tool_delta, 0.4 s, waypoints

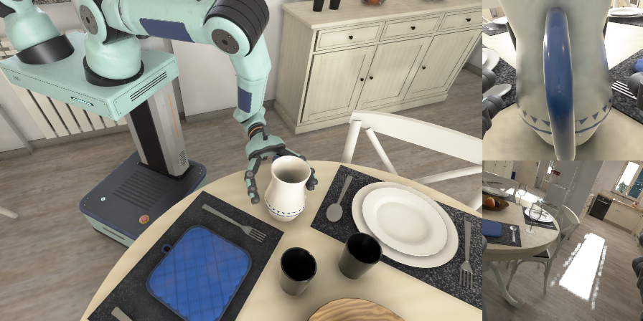R -744 261 510, 62 7 -78, -74 -29 -61, 152, tips 0 -92 177, 15 90 178, -15 90 178. L 107 554 443, 30 21 -93, -95 0 -31, 137, tips 0 80 177, 15 -79 178, -15 -79 178. Camera 620, 0 71 70, 100 0 0

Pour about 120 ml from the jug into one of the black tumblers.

R500500500 L498499508501500500501t500500500i500500500m500500500
